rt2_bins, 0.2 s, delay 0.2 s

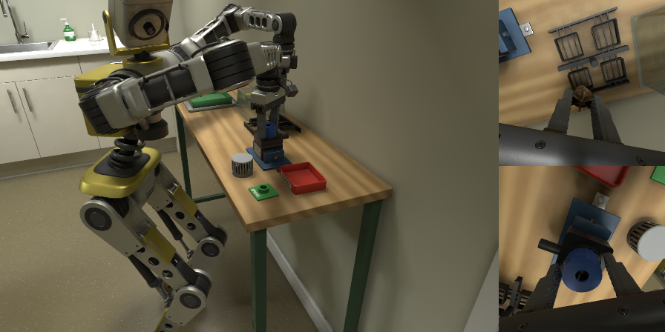R 371 48 91, 0 0 -100, -43 -90 0, 59. L 393 255 145, 0 0 -100, 1 100 0, 26. Base. Camera 482 -887 483, -16 86 -48, 99 17 -2

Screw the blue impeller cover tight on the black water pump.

0 128 128 128 128 128 211 119 128 128 128 128 128 128 209 128 128 128
